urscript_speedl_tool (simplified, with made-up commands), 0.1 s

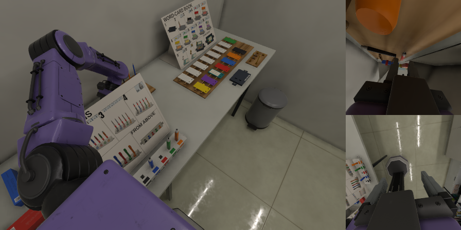R 346 257 83, 0 100 0, 81 0 -59, 94. L -322 618 449, -37 64 -68, 88 -1 -48, 28. Base. Head 36 54. Camera 673, 0 81 59, 100 0 0

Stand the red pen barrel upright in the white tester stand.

right: speedl(in_tool([0.000, 0.000, 0.000, 0.00, 0.00, 0.00]), a=5)
right: rq_move(0)
left: speedl(in_tool([0.000, 0.000, 0.000, 0.00, 0.00, 0.00]), a=5)
left: rq_move(180)
set_base([0.000, 0.000, 0.00])
set_head([0.00, 0.00])
